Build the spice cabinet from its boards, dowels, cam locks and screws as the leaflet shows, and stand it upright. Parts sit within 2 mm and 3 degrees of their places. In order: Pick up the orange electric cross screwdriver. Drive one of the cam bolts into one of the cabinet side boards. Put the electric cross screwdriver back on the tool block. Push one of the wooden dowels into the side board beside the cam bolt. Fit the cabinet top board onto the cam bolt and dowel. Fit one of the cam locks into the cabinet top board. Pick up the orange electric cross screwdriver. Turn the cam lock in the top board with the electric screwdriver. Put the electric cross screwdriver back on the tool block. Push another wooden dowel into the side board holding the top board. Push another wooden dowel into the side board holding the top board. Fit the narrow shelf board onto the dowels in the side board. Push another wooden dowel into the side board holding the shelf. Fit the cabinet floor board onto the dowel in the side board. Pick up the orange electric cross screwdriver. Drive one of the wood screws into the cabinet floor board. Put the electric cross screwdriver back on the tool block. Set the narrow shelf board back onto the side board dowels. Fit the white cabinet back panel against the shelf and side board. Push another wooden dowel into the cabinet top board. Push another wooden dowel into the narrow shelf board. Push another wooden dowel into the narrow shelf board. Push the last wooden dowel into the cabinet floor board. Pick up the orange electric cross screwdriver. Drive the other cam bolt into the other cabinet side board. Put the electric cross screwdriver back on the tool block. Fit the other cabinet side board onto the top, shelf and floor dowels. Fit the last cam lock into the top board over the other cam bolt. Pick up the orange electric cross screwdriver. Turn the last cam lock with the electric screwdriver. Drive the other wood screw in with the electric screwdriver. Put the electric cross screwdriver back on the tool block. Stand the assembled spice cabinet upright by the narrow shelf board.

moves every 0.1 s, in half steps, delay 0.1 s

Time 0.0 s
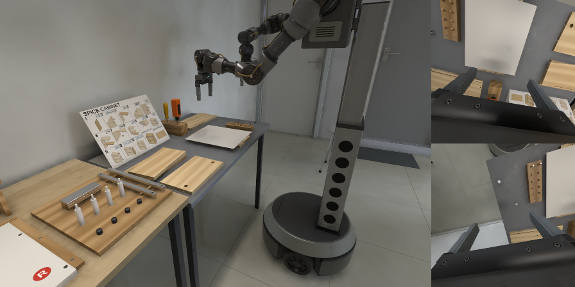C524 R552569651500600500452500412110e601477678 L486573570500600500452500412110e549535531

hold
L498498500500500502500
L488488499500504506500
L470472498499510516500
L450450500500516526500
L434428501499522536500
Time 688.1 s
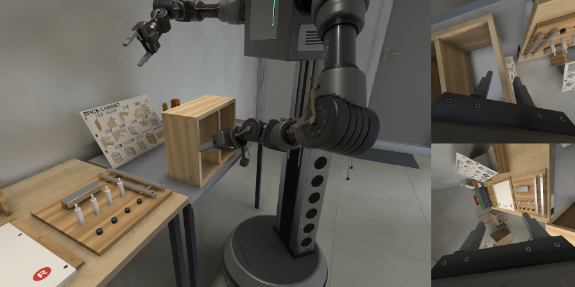C524 R425511479459558429529582550080e463463590 L493592441422545543439461431045e561539351

L544518607547486516500e551578610
L546518607547488516500e547566615
L544516607547492516500
L546518607549494516500
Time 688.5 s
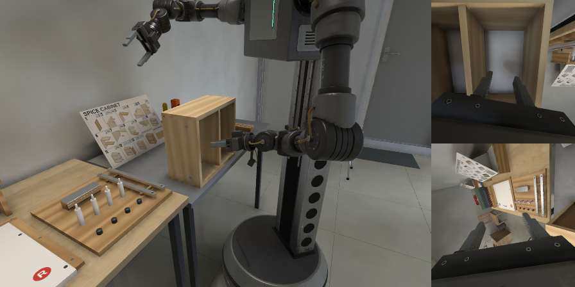C524 R424511479459558429529582550080e463463590 L502596464414520547450481415045e571556373

L541516597545496515500
L529510564529500508500
hold
L500500500502500500500
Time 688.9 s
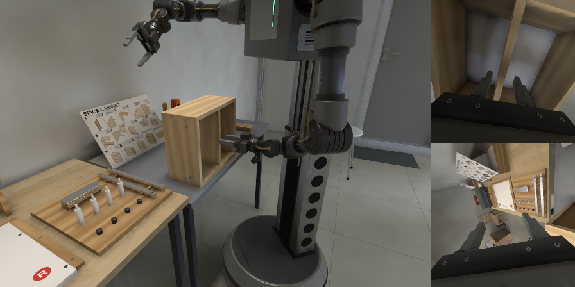C524 R425511480459558429529582550080e463463590 L509598480412500548452500412045e580563396

L500500496
hold
hold
hold
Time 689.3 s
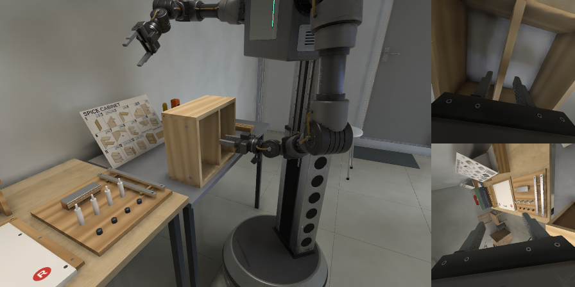C524 R424511479459558429529582550080e463463590 L509598480412500548452501412045e580563397

L475502514498500500485
L452502526
L438500533
L440500533
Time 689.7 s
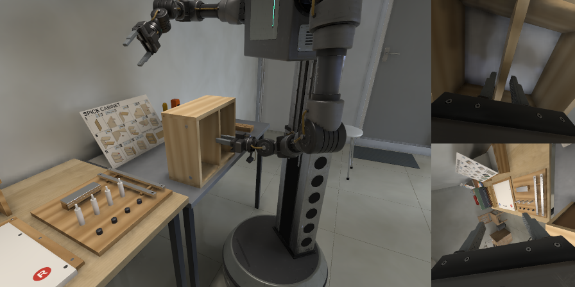C524 R425511479459558429529582550080e463463590 L502599483412500548452500412030e577564399

L440500535e455502536
L444500532
L454500524
L467500517
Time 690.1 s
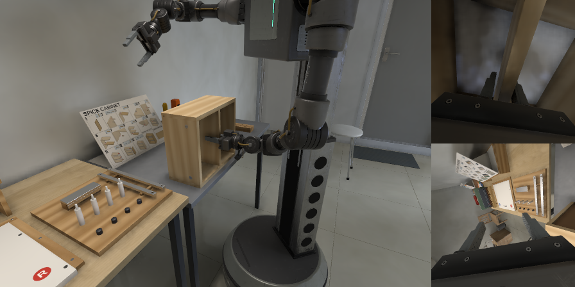C524 R424511479459558429529582550080e463463590 L490599490412500547453500412030e568564407

L485500507
hold
L502500500
L502500500500500500470
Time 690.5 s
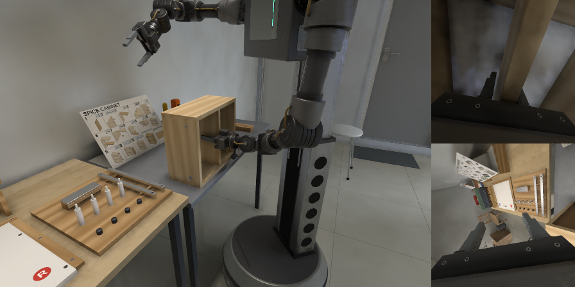C524 R424511479459558429529582550080e463463590 L487599492412500548452500412030e566564410

hold
hold
hold
hold
hold
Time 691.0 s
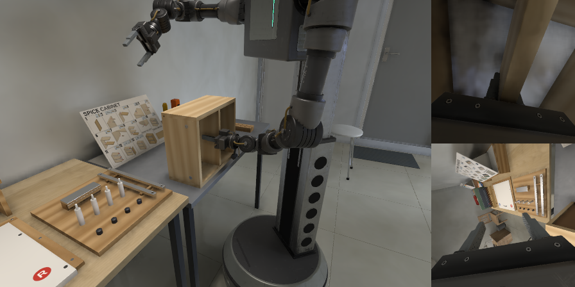C524 R424511479459558429529582550080e463463590 L487599492412500547453500412016e566564410

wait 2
L500496500
L500482500498500500500
L500464500496500502500
L500446500486500507500
L498432500477502520500
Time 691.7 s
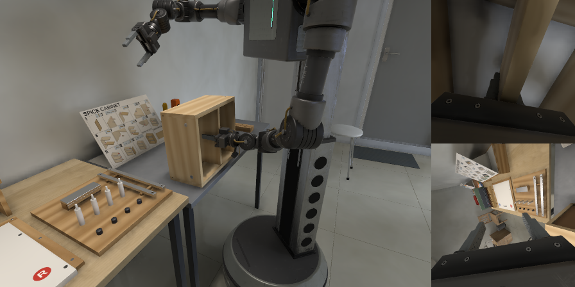C524 R424511479460558429529582550080e463463590 L487597491412504547453498412015e566564408

L498424500472502526500
L498428500470502526500e473494484
L500440500472502526500e473494488
L498450500472502526500e477494492
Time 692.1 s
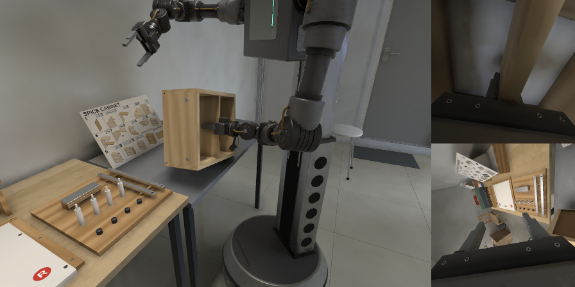C524 R424511479459558429529582550080e463463590 L487585491412505547454471416016e562563402

L498456500472502526500e482496495
L500460498470500524500e482496495
L502468498470500524500
L500474498472500524500
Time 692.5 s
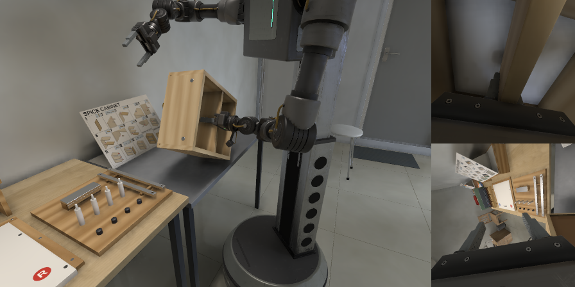C524 R424511479460558429529582550080e463463590 L487579491412504547459445427016e557562399

L500480498470502524500
L500484498470500522500
L500490498470500522500
L500494498472500524500
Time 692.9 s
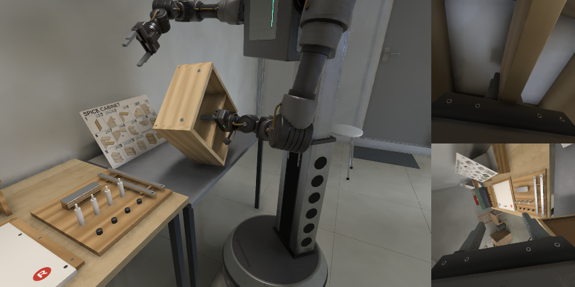C524 R424511479460558429529582550080e463463590 L486578490412504547467424444016e555561398

L502500500470502522500
L502504498470500522500
L502510496470500522500e491498509
L502516498470500522500e491500513
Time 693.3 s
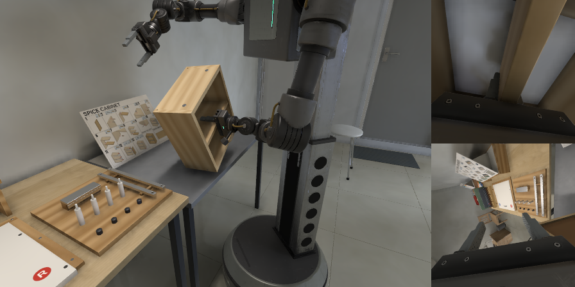C524 R424511479460558429529582550080e463463590 L486580490412502547479409465016e554561399

L502522500467502521500e493500513
L500526498470502522500e497502514
L502528496470502524500e499502518
L504528496471500520500e502504520
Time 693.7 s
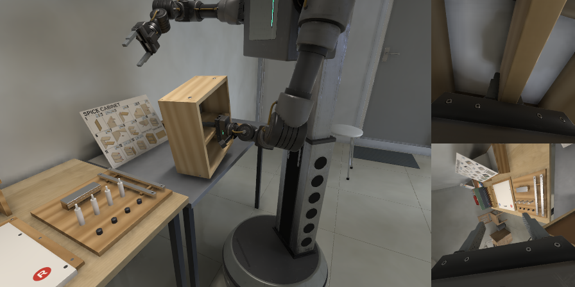C524 R424511479460558429529582550080e463463590 L485588489412501547492401489016e552561401

L504514500483500513500e501502514
L502498500496500506500e500502506
Le498502502
hold
